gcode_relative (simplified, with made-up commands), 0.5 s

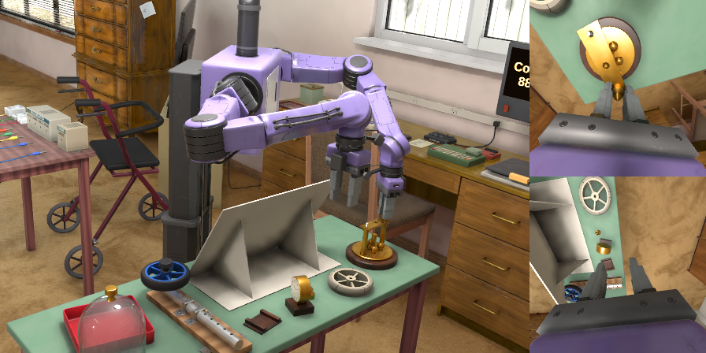R 376 -383 326, 0 0 -100, 82 -57 0, 42. L 495 5 136, 1 1 -100, -37 93 1, 22. Base. Camera 408 -1773 884, -15 92 -35, 98 18 6

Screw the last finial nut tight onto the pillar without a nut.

T2 G91 G1 X-0.7 Y0.8 Z-0.3 A0.0 B0.0 C-1.0 S12.6
